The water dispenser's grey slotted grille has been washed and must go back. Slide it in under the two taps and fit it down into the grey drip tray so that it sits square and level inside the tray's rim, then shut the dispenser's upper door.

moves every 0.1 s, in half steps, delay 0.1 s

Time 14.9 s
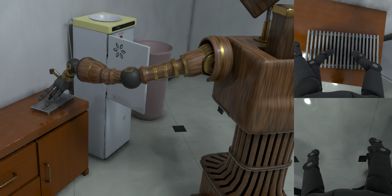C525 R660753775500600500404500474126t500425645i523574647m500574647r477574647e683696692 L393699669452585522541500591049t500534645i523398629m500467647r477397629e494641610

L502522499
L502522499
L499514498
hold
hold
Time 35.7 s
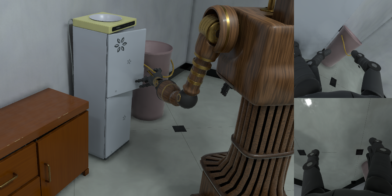C525 R660720775500600500404500474126t500425645i523574647m500574647r477574647e683663692 L520693768475505597575438523053t500531645i523396628m500461647r477396628e562670630

L472500537491492496500
L478498527494494496500
L481498523494494496500
L480500522494496496500
L480500522494496496500
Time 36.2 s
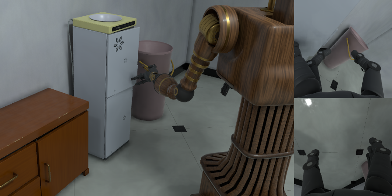C525 R660720775500600500404500474126t500425645i523574647m500574647r477574647e683663692 L513693777468513594570437532053t500531645i523396628m500461647r477396628e559668642

L480498522494496496500
L481498519495496498500
L488498511497498499500
hold
hold
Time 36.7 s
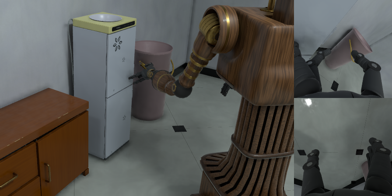C525 R660720775500600500404500474126t500425645i523574647m500574647r477574647e683663692 L508693781466517592567436537053t500531645i523396628m500461647r477396628e557665648

Li500501501
L504500498t500509500m500501500r500501501
L518500491t500517500i500502502m500493500
L533500481t500524500m500484500
L544500468t500527500i500500501m500477500
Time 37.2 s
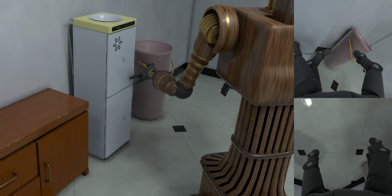C525 R660720775500600500404500474126t500425645i523574647m500574647r477574647e683663692 L511693780466517592568436537066t500541646i523397629m500458647r477397629e558666647

L552500457t500529499m500474499
L557500453t500522499m500479499
L555498454t500513499m500488499
L545498461i500499499
L533498472t500504499i500498498
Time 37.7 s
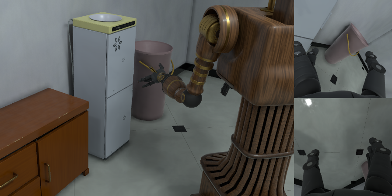C525 R660720775500600500404500474126t500425645i523574647m500574647r477574647e683663692 L526693767466517592568436537126t500573645i523399631m500426646r477397629e569671632

L518498486
Lt500502500
hold
hold
hold
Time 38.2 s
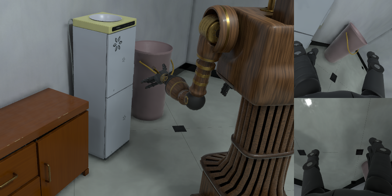C525 R660720775500600500404500474126t500425645i523574647m500574647r477574647e683663692 L528693766466517592568436537126t500576645i523399631m500426646r477397629e571672630

hold
hold
hold
hold
hold
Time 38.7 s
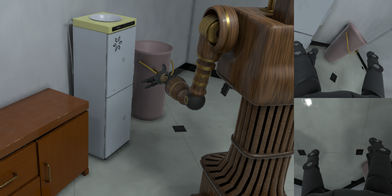C525 R660720775500600500404500474126t500425645i523574647m500574647r477574647e683663692 L528693766466517592568436537126t500576645i523399631m500426646r477397629e571672630

done
